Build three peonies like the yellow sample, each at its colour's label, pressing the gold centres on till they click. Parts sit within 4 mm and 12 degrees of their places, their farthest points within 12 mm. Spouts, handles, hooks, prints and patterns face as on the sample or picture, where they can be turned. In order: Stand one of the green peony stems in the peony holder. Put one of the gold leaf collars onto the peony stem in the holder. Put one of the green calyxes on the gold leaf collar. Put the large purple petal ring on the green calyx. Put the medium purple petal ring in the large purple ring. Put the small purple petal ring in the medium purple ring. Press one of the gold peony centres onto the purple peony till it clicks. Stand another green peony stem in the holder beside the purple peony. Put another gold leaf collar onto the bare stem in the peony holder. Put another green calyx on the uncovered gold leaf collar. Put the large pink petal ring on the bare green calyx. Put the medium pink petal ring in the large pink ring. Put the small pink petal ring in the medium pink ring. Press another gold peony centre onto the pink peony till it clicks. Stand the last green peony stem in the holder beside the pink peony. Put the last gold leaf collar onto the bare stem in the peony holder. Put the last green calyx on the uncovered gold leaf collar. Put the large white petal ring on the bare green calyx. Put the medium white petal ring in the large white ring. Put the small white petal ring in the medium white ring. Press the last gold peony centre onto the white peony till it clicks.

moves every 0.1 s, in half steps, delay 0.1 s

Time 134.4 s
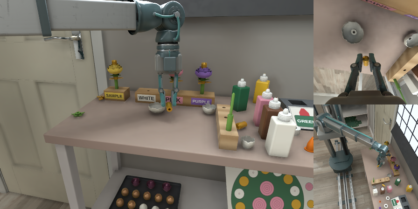C522 R508550391500600496600500505018e486491379

R511386546581502504500
R511394549583502504500
R514402552583502504500
R513418555585504503500
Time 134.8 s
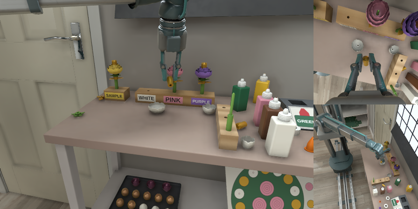C522 R509533398498592538600500505018e487481365

R515430559583504504500
R517450565584504501500
R519470571582506502500
R519496574579506502500
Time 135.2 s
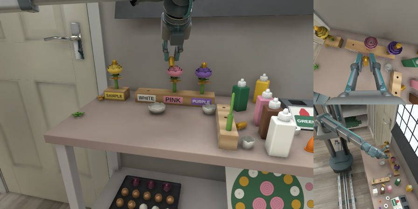C522 R511522408498567575600500503018e489487356

R521514572572506500500
R519528561558506500500
R515530548543506500500
R509524532527504500500
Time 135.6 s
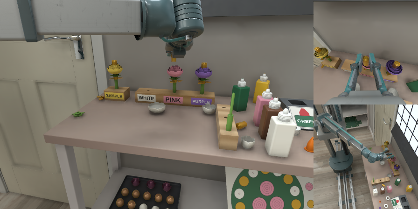C522 R515524418500535594600500500018e491504357

R505516517
hold
R500504503503500500500
hold
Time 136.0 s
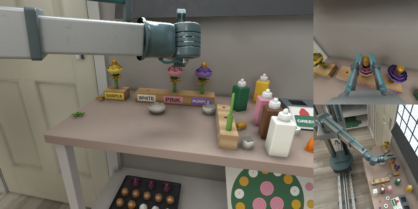C522 R515526421501526596600500499018e491509358

hold
hold
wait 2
R500508500
R500516500
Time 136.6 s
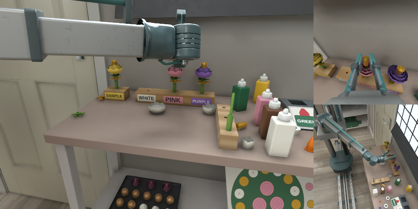C522 R515527421501526597600500499018e491509358

R500522500
R500524500
R500520500
R500516500
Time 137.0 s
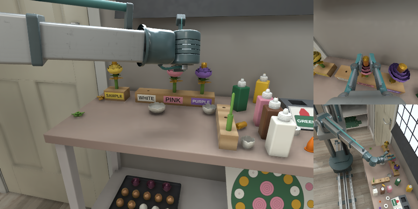C522 R515530421501526597600500499018e491512358

hold
hold
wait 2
R500504500
R503508500
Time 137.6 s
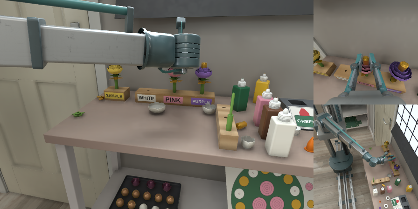C522 R515531421501526597600500499018e491514358

R503514500
R504518502
R503520503
R503522503
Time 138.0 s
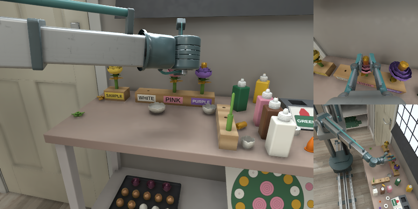C522 R516532421501525597600500499018e492515358

hold
hold
R501514502
R500506500
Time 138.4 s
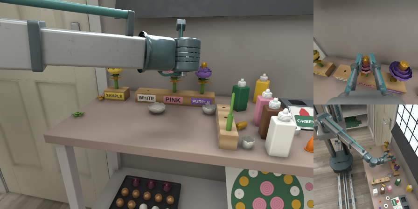C522 R516532421501524597600500499018e492516358

R500500500
R500494500
R500492500
R499490498
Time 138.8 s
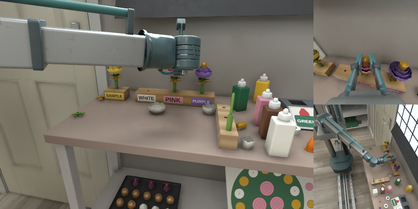C522 R516532422501526597600500499018e491514358

hold
hold
R500498500
hold
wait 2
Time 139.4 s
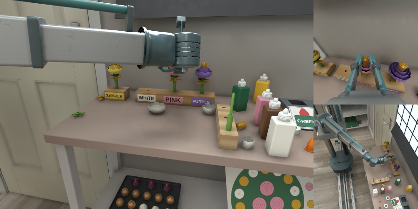C522 R516531421501526597600500499018e491513358

hold
R500502500
R500506500
hold
R500506500
hold
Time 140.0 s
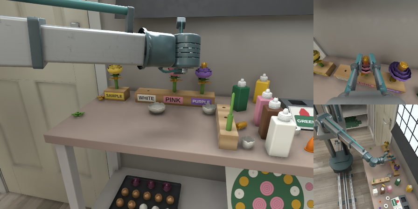C522 R516531421501526597600500499018e491514358

hold
hold
hold
R500500500500500500510
hold
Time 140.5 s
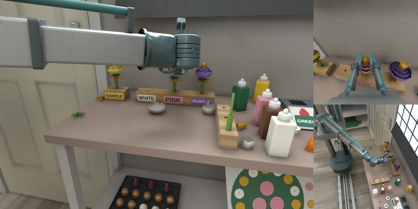C522 R516532421501526597600500499018e491514358

hold
hold
R499498490
R497490476
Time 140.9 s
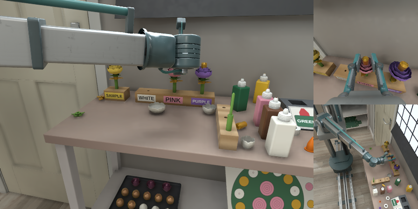C522 R516532421501526597600500499028e491514358

R503480449494502500500
R511470419487504501500
R521466399476508500500
R528468396464512502500
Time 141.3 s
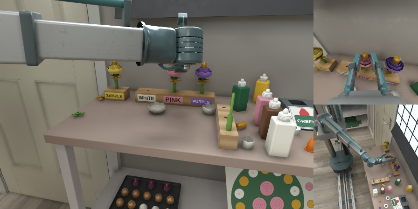C522 R517528411503531595600500497028e491508350

R535476400457514503494
R537482406456516504500
R541488408454516506500
R541494408453516507500
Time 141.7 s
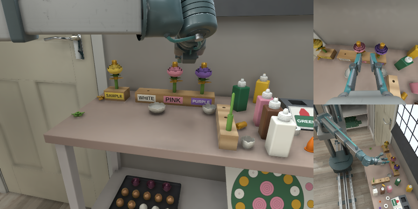C522 R522525396509552585599500489022e493495341

R541498411453516507500
R540504409453516507500
R540506409453516507500
R540510409453516510500
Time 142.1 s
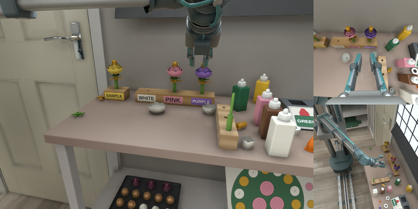C522 R528525383513570570598500482022e496487338

R540514409454516511500
R540518409452516512500
R538520410454516514500
R538520410455516513500
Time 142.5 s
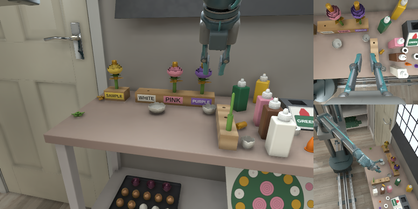C522 R535527367513587547596500472022e503479336

R535520419460516512500
R528518432467512511500
R519514452475508508500
R512510471484506506500
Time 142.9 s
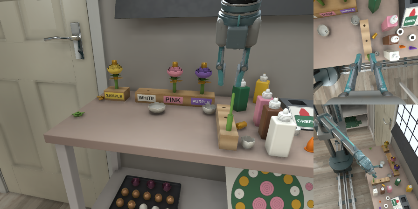C522 R540530356510595528594500465022e509478335

R507506483
hold
hold
hold
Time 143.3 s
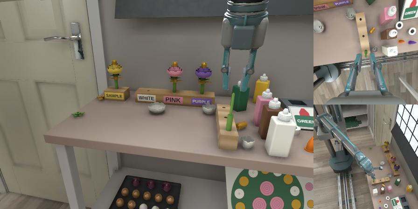C522 R541531354509597524593500464022e511478335

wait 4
R500514500
R500530500
R500554500
R500574500
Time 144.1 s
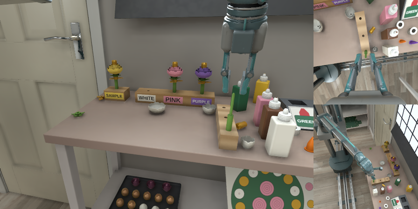C522 R541534354509596525593500464022e511481335

R497586500
R497588500
R500574500
R500558500
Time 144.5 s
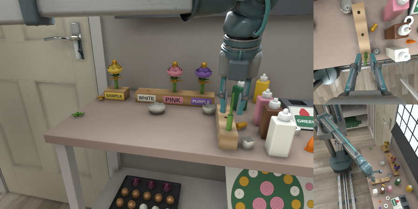C522 R540548354509596525593500464022e511493335

R500538500
R500524500
hold
R500504500
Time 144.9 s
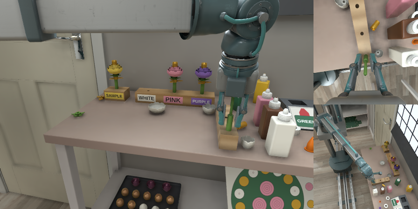C522 R540553354509596525593500464022e511497335

hold
hold
R500500500500500500486
hold
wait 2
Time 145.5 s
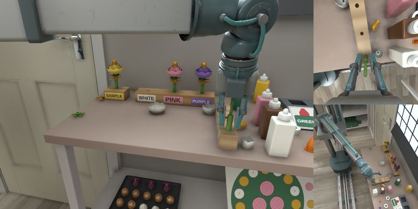C522 R540553354509596525593500464013e511497335

hold
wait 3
R500480500
R500456500
R500418500
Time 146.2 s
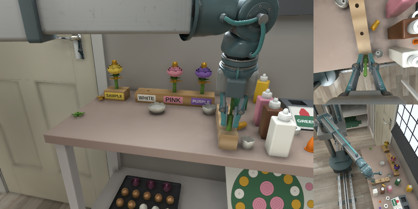C522 R540552354509596525593500464012e511495335

R495392507
R476408537
R453440573
R432478605
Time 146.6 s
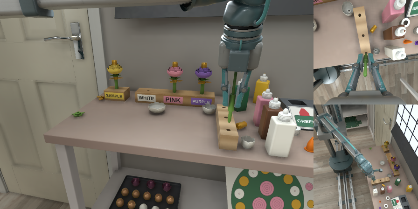C522 R539537356509596525593500464012e508483339

R421500620
R417510626
R416514629
R415514631
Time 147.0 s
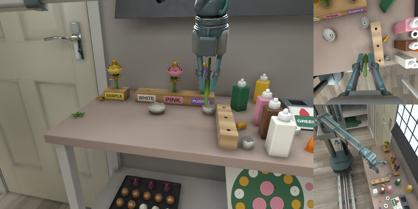C522 R527536375510597524593500464012e496483356

R416516629
R416516629
R416516629
R415514631
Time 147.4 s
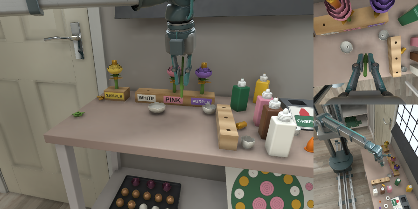C522 R515539392510597524593500464012e487485369

R415514631
R416514629
R420514624
R431512606
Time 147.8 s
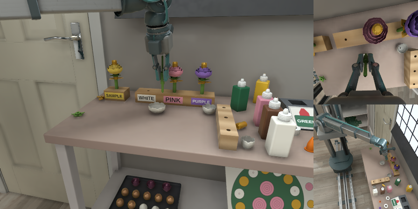C522 R501541415510597524593500464012e473487391

R445510586
R464506556
R478504533
hold
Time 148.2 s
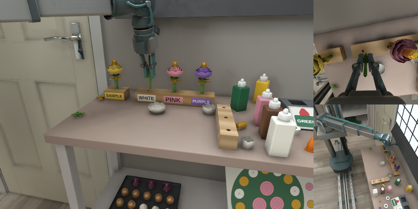C522 R492543428510597524593500464012e466489400

hold
hold
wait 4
R501508502
R501516502
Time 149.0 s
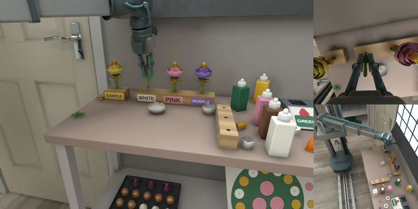C522 R491543430509596525593500464012e466489401

R501530502
R501538502
R500542500
R500542500
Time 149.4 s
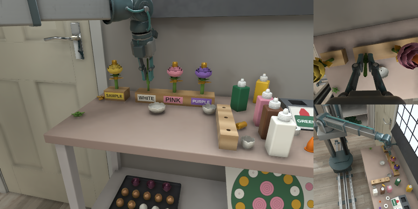C522 R492547430509597525593500464012e466493401

R500532500
R500522500
hold
hold
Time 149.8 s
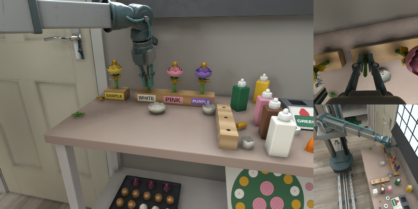C522 R492552430509596525593500464012e466497401

hold
hold
R500500500500500500510
hold
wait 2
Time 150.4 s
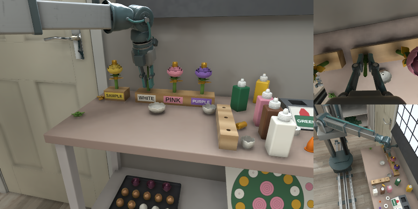C522 R492553430509596525593500464015e466497401

hold
hold
R499490498
R500472497
R490458477496506501500
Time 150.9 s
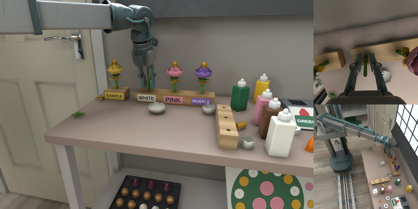C522 R491552430509596525593500464022e466496401

R475450442490516504500
R449454414487528506500
R423460403490538506500
R396466424496542501500
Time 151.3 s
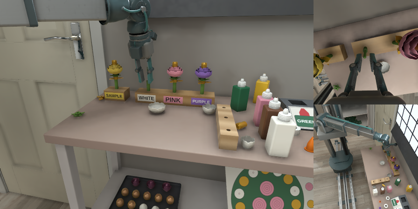C522 R489546423509597520591500458022e463491397

R375470461503542497500
R365478504508540493538
R367490540509542492500
R377504563508546493500
